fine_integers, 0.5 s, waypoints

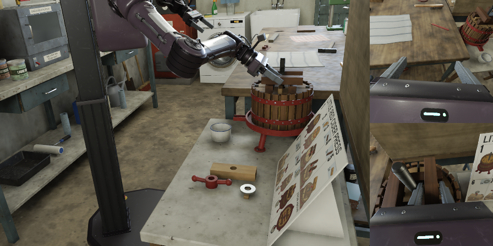R 580 -261 261, 70 -40 -59, -50 -87 -1, 35. L 483 371 378, 63 -53 -57, -64 -77 0, 110. Base. Camera 26 -1342 624, 16 90 -40, 98 -21 -7
58001,-26084,26061,25235,-6841,12850,3543,48283,37143,37781,23841,-8701,12398,11000,0,0,0

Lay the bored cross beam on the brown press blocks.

56348,-25394,29125,25239,-6837,12848,3543,48249,37139,37798,23844,-8708,12403,11000,-2,-5,-3
